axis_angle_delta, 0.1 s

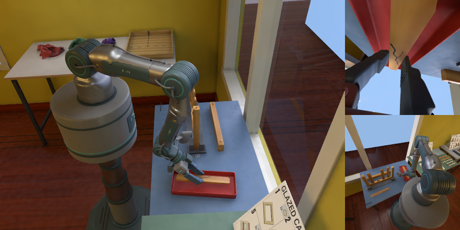R 468 -167 58, 67 -9 -74, 14 99 0, 33. Camera 382 -1001 1119, -2 77 -64, 100 -2 -6

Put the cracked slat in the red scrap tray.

position: 0.1 0.0 -2.7; rotation: -0.30 -0.77 -0.56 0.1; gripper: 0.0
